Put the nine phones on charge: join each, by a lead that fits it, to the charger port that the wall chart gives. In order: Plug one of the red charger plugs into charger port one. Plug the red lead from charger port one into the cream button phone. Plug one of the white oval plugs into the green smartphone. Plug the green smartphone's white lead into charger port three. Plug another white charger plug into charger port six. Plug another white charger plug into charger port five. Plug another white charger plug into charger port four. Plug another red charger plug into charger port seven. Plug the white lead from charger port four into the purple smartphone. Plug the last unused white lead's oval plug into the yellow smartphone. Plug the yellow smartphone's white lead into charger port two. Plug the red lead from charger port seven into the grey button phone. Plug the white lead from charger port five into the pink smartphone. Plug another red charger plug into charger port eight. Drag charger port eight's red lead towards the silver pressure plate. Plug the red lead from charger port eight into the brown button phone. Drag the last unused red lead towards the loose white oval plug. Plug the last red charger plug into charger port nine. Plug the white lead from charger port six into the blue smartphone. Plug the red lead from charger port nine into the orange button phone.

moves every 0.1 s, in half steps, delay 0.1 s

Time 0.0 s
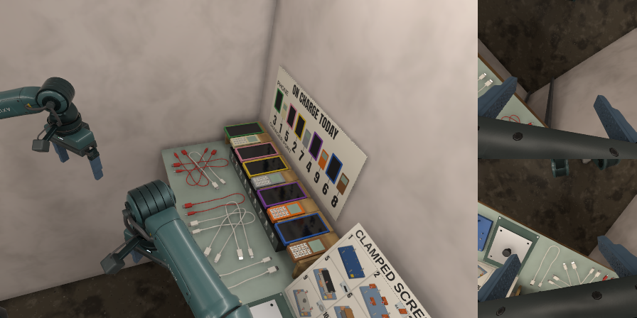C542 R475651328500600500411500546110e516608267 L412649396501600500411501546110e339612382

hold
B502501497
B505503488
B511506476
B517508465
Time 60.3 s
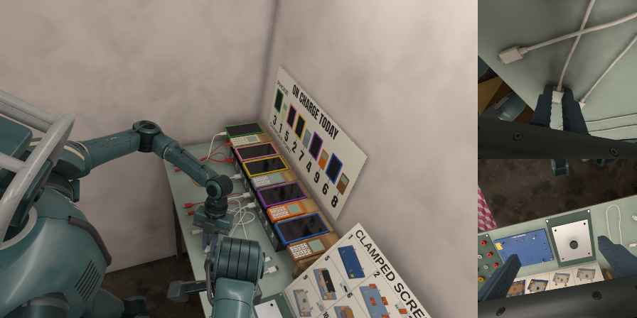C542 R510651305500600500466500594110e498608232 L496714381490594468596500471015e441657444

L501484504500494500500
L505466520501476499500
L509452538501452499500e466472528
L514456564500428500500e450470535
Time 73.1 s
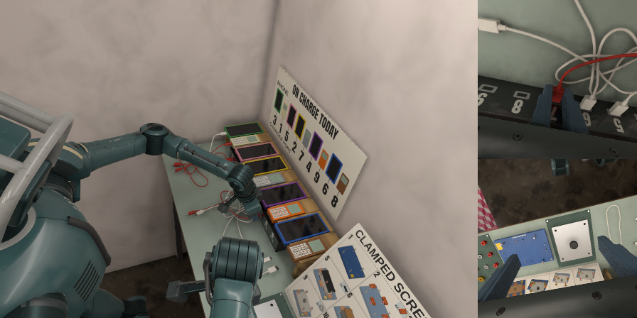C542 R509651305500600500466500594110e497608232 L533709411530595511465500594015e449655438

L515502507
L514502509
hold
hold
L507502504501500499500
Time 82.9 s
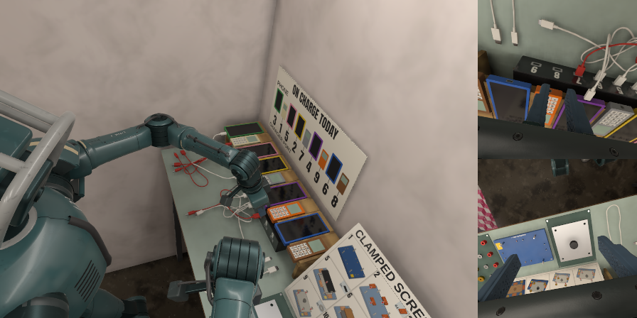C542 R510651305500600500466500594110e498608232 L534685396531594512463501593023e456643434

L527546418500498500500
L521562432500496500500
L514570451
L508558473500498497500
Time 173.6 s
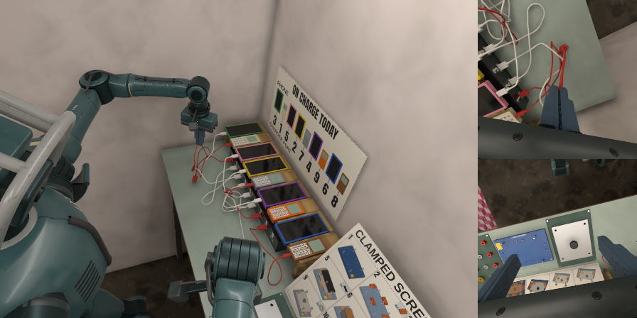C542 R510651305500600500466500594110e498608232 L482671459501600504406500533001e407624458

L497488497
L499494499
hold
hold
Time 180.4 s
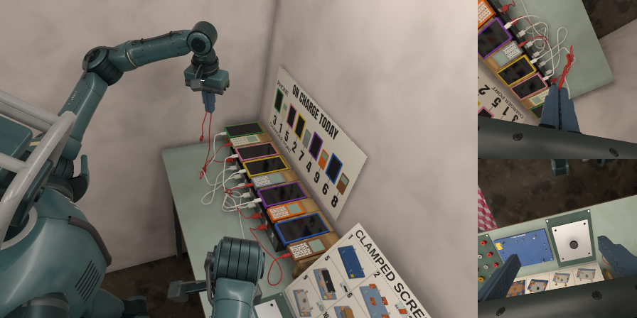C542 R510651305500600500466500594110e498609232 L492625440512599510409507542001e418602448

L513482482506506492500
L513482482506506492500
L513482482503506492500
L512484483503506492500
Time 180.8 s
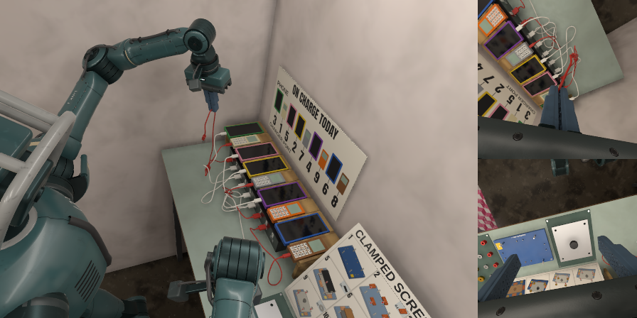C542 R510651305500600500466500594110e498609232 L494622436518598513412510546001e418601448

L510484485504506493500
L507488487503504494500
L506494492501502496500
L503498497
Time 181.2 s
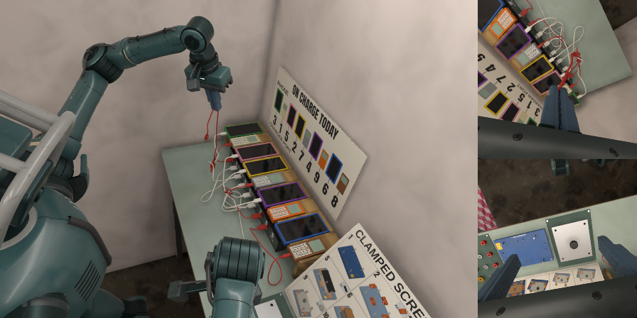C542 R510651305500600500466500594110e498609232 L496619433523596514414513549001e419599447

hold
hold
hold
hold
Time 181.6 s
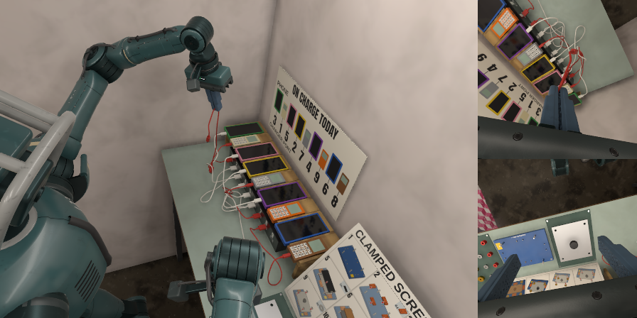C542 R510651305500600500466500594110e498609232 L496619433524596514414514549001e419599447

hold
hold
hold
hold
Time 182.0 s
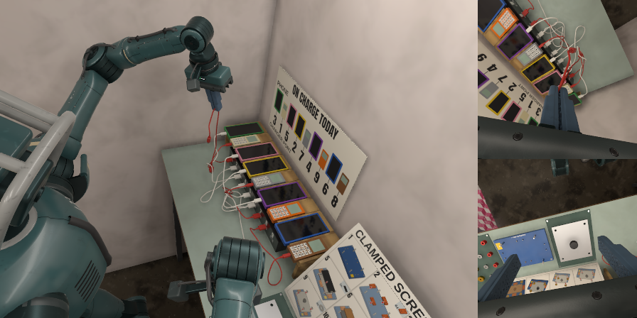C542 R510651305500600500466500594110e498609232 L496619433524596514414514549001e419599447

hold
L501498499
L503494497501500499500
L507488496501500496500
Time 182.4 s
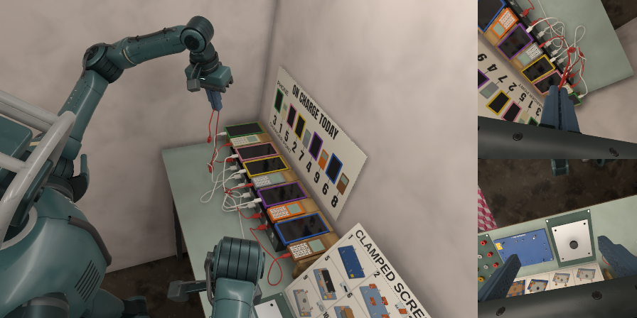C542 R510651305500600500466500594110e498609232 L497619433524596514414514549001e419599446

L511484492500500494500e500488492
L513482490502500493500
L513480490503500494500
L513482490503500494500
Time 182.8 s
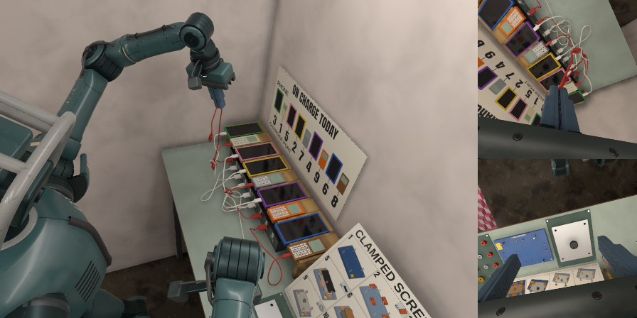C542 R510651305500600500466500594110e498609232 L499615431528595516415517549001e420597445

L513482490502498493500
L513480490502498493500
L513480490503500494500
L513482490503500494500
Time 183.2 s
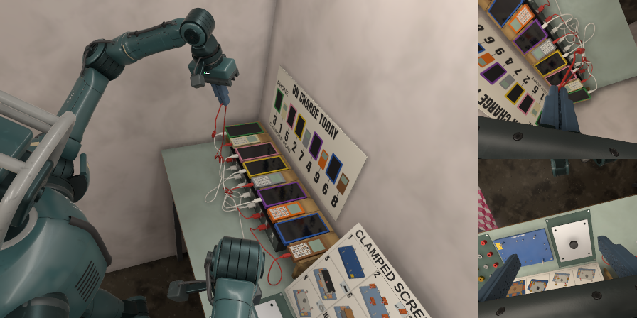C542 R510651305500600500466500594110e498609232 L502610429532593518415520549001e422595443

L514482492502498493500
L514480492502498493500
L513480490502500493500
L513482490503500494500
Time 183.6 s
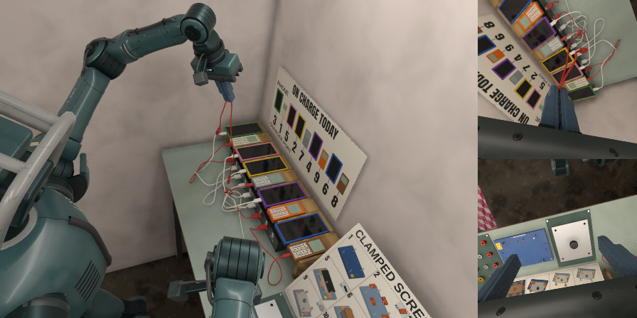C542 R510651305500600500466500594110e498609232 L505607427536591519416523548001e423593441

L511484492503498494500
L509490494
L504494499500500497500
hold
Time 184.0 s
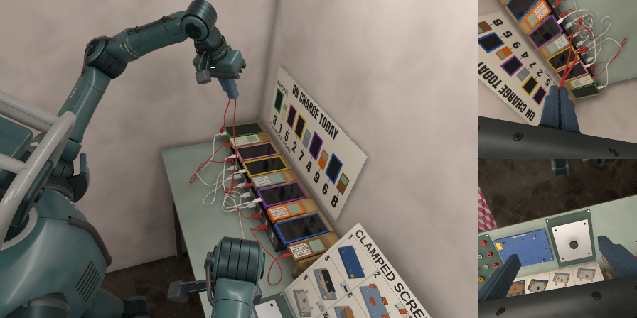C542 R510651305500600500466500594110e498609232 L507604425539590520416526548001e425592439

L500500500
hold
hold
hold
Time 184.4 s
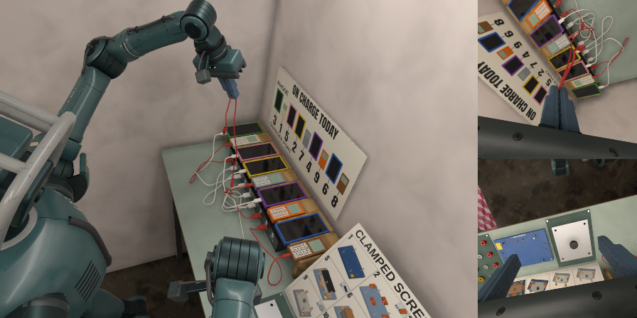C542 R510651305500600500466500594110e498609232 L507604425540589520416526548001e424592439

hold
hold
hold
hold
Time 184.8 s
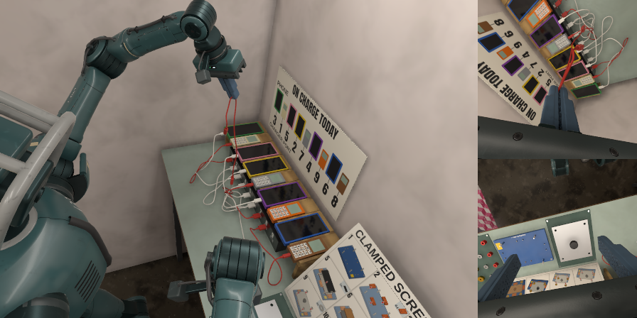C542 R510651305500600500466500594110e498609232 L507604425540589520416526548001e424592439

hold
hold
hold
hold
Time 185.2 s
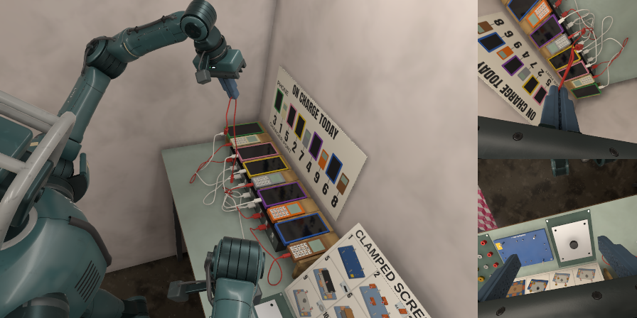C542 R510651305500600500466500594110e498609232 L507604425540589520416526548001e424592439

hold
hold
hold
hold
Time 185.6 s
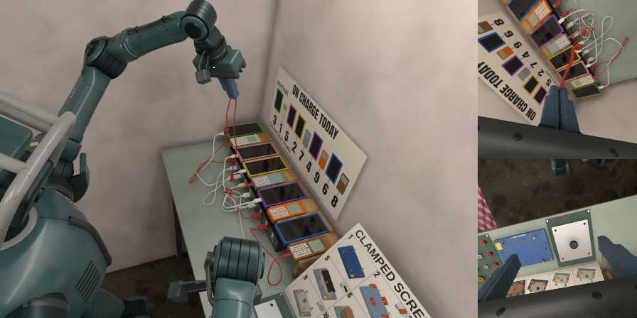C542 R510651305500600500466500594110e498609232 L507604425540589520416526548001e424592439

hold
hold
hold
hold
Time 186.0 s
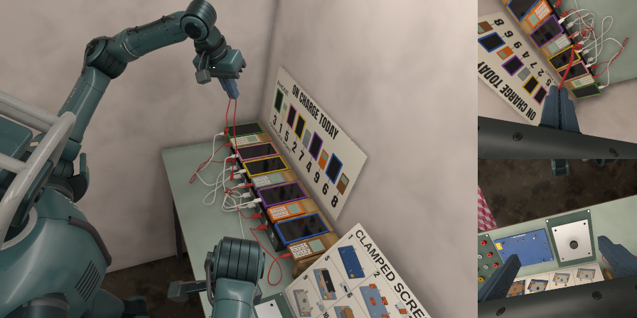C542 R510651305500600500466500594110e498609232 L507604425540589520416526548001e424592439

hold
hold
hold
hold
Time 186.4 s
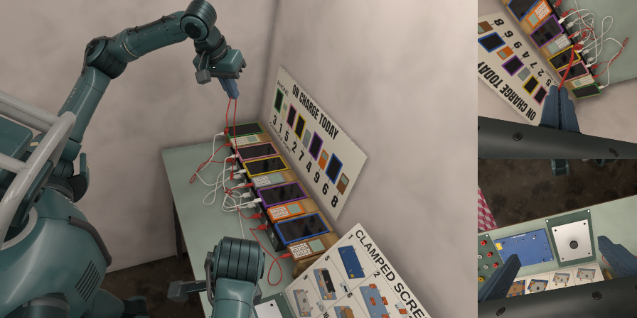C542 R510651305500600500466500594110e498609232 L507604425540589520416526548001e424592439

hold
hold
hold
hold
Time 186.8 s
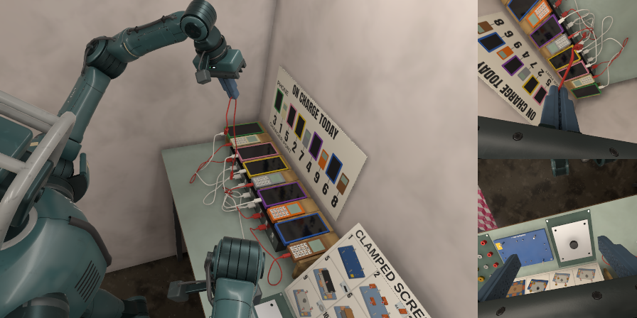C542 R510651305500600500466500594110e498609232 L507604425540589520416526548001e424592439

L500500497
L500502492500508500500
L500504483500518503500
L498508466499538504500
L498510446500556506500e498508507
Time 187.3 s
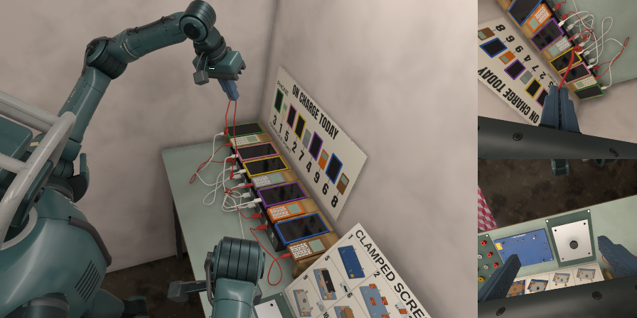C542 R510651305500600500466500594110e498609232 L507604423540590518420525554001e425592440

L498514441500564506500e506510506
L501518438500566506500e513514504
L505520439501568504500
L505522439503568506500
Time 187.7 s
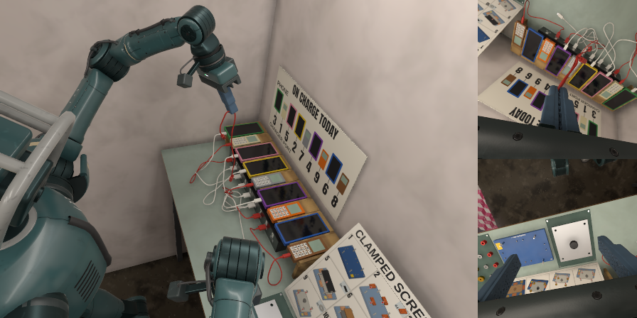C542 R510651305500600500466500594110e498609232 L507608409539592496457522588001e428596441

L507524441503566506500
L509524441504566504500
L511526442503568503500e538512485
L512528444503568503500e540510481
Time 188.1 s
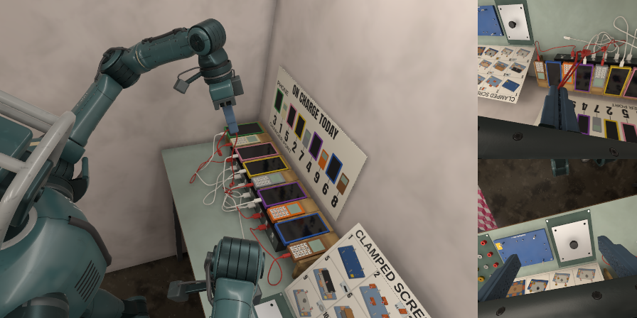C542 R510651305500600500466500594110e498609232 L509613396530594480506519598001e436599439

L512530444506568503500
L514528445506566503500
L515530447504564501500
L515530452506560500500
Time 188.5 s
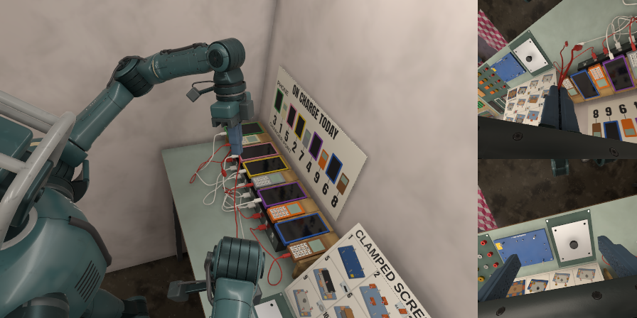C542 R510651305500600500466500594110e498609232 L511620383514595472554516583001e447602432

L509520466504544499500
L506512480501526499500
L503504492
L501500499500502500500
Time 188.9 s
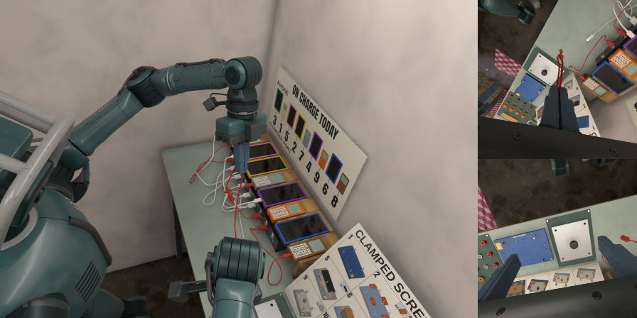C542 R510651305500600500466500594110e498609232 L513624377506596471575514565001e452604429

hold
hold
hold
hold
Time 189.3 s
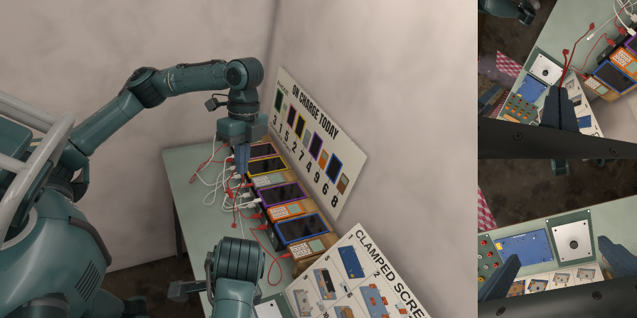C542 R510651305500600500466500594110e498609232 L513624376506596471576515564001e452604428

hold
hold
hold
hold
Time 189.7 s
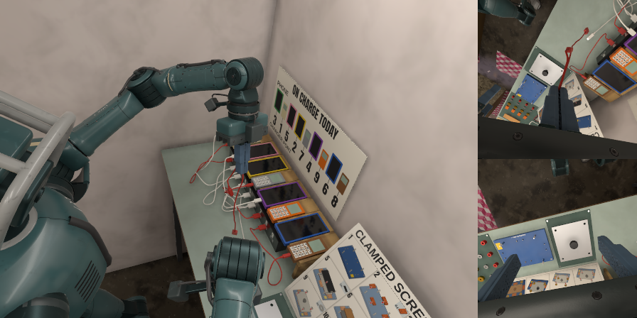C542 R510651305500600500466500594110e498609232 L513624376506596471575514564001e452604428

hold
hold
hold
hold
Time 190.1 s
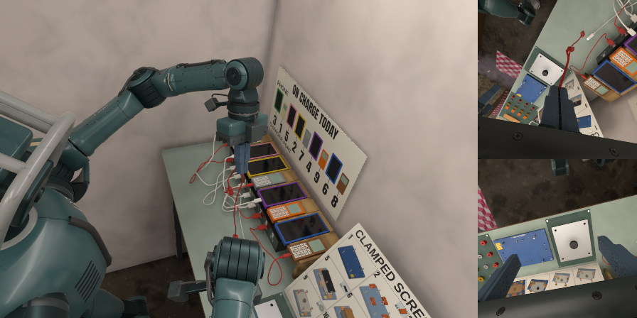C542 R510651305500600500466500594110e498609232 L513624376506596471575514564001e452604428

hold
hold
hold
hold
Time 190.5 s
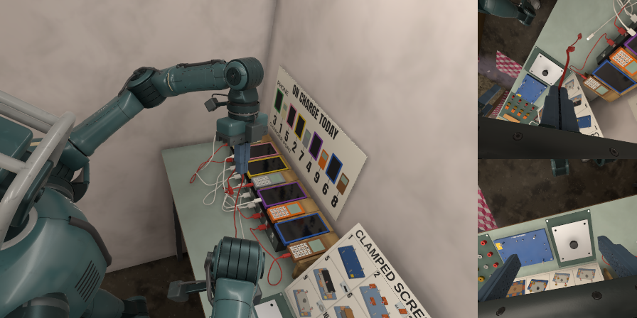C542 R510651305500600500466500594110e498609232 L513624377506596471575514564001e452604428

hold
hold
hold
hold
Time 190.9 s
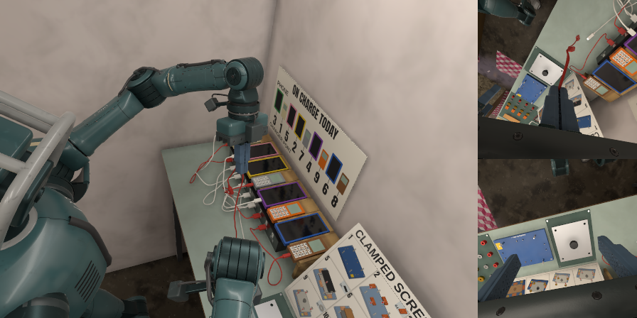C542 R510651305500600500466500594110e498609232 L513624377506596471575514564001e452604428

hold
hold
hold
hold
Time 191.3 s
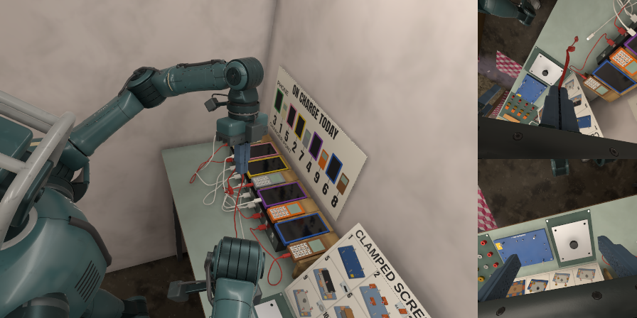C542 R510651305500600500466500594110e498609232 L513624377506596471575514564001e452604428

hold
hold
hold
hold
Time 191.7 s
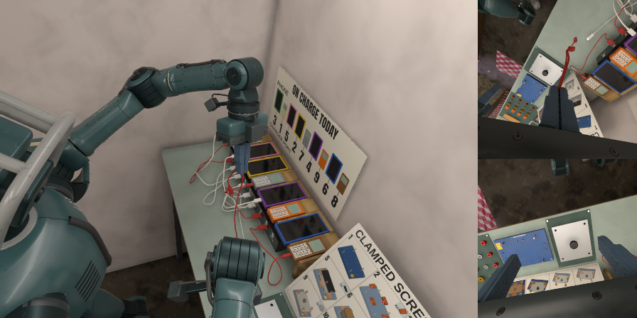C542 R510651305500600500466500594110e498609232 L513624377506596471575514564001e452604428

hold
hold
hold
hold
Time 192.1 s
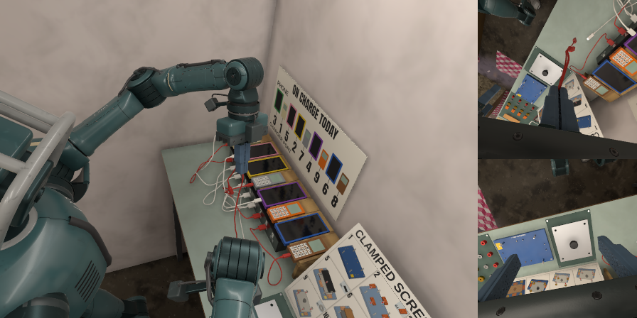C542 R510651305500600500466500594110e498609232 L513624376506596471575514564001e452604428

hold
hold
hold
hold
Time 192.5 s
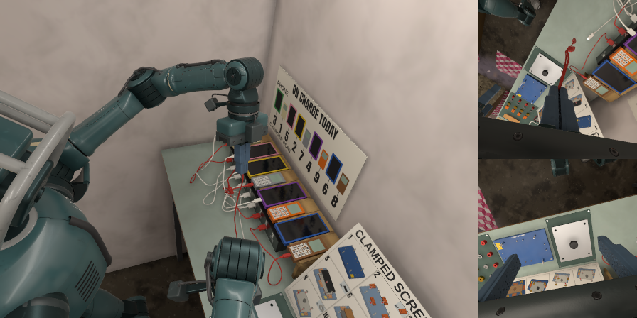C542 R510651305500600500466500594110e498609232 L513624376506596471575514564001e452604428

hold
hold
L499504496e497494500
L496512490503502500500
